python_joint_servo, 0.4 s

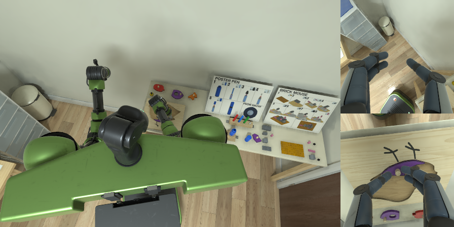R joints -12 18 61 -31 -98 -56, 537 -175 815, 5 6 -100, 35 93 7, 23, tips 0 -20 145, 12 16 145, -12 23 147. L joints -6 25 102 5 -87 110, 698 221 1157, 41 49 -77, 49 -83 -27, 39, tips 0 29 145, 12 -27 146, -12 -27 146. Torso joints 752. Base. Camera -128 -58 2176, 45 -11 -88, -16 -99 4
right.servo_j([-0.208, 0.306, 1.068, -0.536, -1.702, -0.970])
right.gripper.move(0.023)
right.move_thumb(0.000, -0.020, 0.145)
right.move_index(0.012, 0.016, 0.145)
right.move_middle(-0.012, 0.023, 0.147)
left.servo_j([-0.105, 0.442, 1.780, 0.088, -1.519, 1.915])
left.gripper.move(0.039)
left.move_thumb(0.000, 0.029, 0.145)
left.move_index(0.012, -0.027, 0.146)
left.move_middle(-0.012, -0.027, 0.146)
torso.move(0.752)
base.move(0.000, 0.000, 0.000)

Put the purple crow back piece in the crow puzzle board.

right.servo_j([-0.147, 0.267, 1.295, -0.413, -1.926, -0.870])
right.gripper.move(0.039)
right.move_thumb(0.000, -0.029, 0.145)
right.move_index(0.012, 0.027, 0.147)
right.move_middle(-0.012, 0.028, 0.147)
left.servo_j([-0.106, 0.441, 1.781, 0.087, -1.520, 1.915])
